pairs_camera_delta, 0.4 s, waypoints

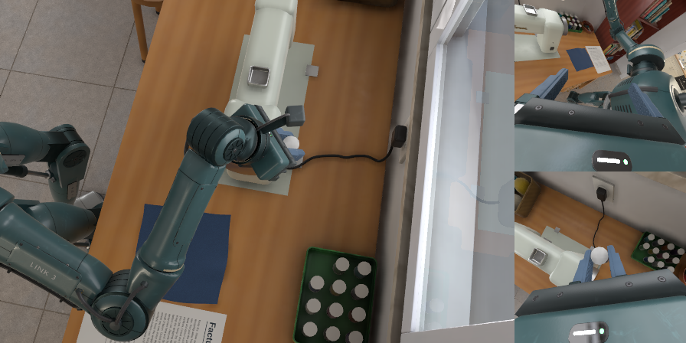R 56 -42 856, 53 2 85, 48 82 -32, 27. L -409 -368 798, 38 91 19, -71 41 -57, 110. Camera 1122, -2 -33 -94

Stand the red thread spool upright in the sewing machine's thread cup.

R: position x=-50 y=-119 z=+44 rotation rx=+0.4 ry=-3.4 rz=-9.7 grip=-6 | L: position x=+0 y=+0 z=+0
